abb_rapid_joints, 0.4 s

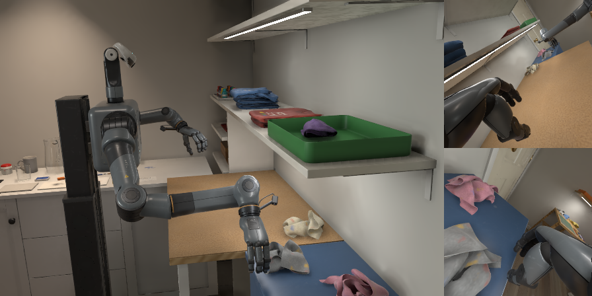R joints 4 50 -5 92 14 -96 95, 475 -583 873, -1 1 -100, -3 -100 -1, 38, tips 17 20 123, 26 74 125, 6 74 125, -15 74 121. L joints -47 62 40 143 108 -50 -38, 376 294 1020, 23 -25 -94, -62 71 -34, 50, tips 17 -13 124, 27 -80 125, 6 -80 124, -16 -80 121. Torso joints 683. Base. Camera 224 -1634 1463, 14 97 -22, 99 -15 -4
T_ROB_R: MoveAbsJ [3.8,50.4,-5.0,92.3,14.1,-96.0,95.1], vmax, fine, tool0;
T_ROB_R: g_MoveTo 37.6;
T_ROB_R: Set_thumb [16.8,19.6,123.4];
T_ROB_R: Set_index [26.0,73.7,124.7];
T_ROB_R: Set_middle [5.6,73.7,124.5];
T_ROB_R: Set_ring [-15.0,74.4,121.3];
T_ROB_L: MoveAbsJ [-46.8,61.7,40.4,143.3,107.6,-49.7,-38.2], vmax, fine, tool0;
T_ROB_L: g_MoveTo 50.1;
T_ROB_L: Set_thumb [16.8,-13.4,123.7];
T_ROB_L: Set_index [26.5,-79.6,124.6];
T_ROB_L: Set_middle [5.6,-80.4,124.3];
T_ROB_L: Set_ring [-15.5,-80.0,121.2];
Set_torso [683.4];
Set_base [0.0,0.0,0.0];

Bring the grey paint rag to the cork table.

T_ROB_R: MoveAbsJ [10.9,48.1,-9.3,82.4,12.8,-93.7,96.9], vmax, fine, tool0;
T_ROB_R: g_MoveTo 38.0;
T_ROB_R: Set_thumb [16.4,19.4,123.9];
T_ROB_R: Set_index [25.8,74.3,125.1];
T_ROB_R: Set_middle [5.6,74.0,125.0];
T_ROB_R: Set_ring [-15.5,74.2,121.2];
T_ROB_L: g_MoveTo 49.8;
T_ROB_L: Set_thumb [16.9,-13.8,123.6];
T_ROB_L: Set_index [26.6,-79.6,124.6];
T_ROB_L: Set_ring [-15.6,-79.7,121.2];
